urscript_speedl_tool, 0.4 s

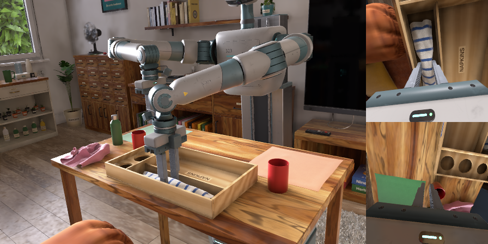R -138 331 1191, -1 100 0, -64 -1 -77, 16. L -65 428 821, 0 100 0, 65 0 76, 35. Base. Camera 460, -2 28 96, 100 6 0

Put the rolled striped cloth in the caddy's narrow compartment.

speedl(in_tool([0.000, 0.000, 0.000, 0.00, 0.00, 0.00]), a=5) # right
rq_move(223) # right
speedl(in_tool([0.000, 0.005, 0.007, 0.00, 0.00, 0.00]), a=5) # left
rq_move(189) # left
set_base([0.000, 0.000, 0.000])
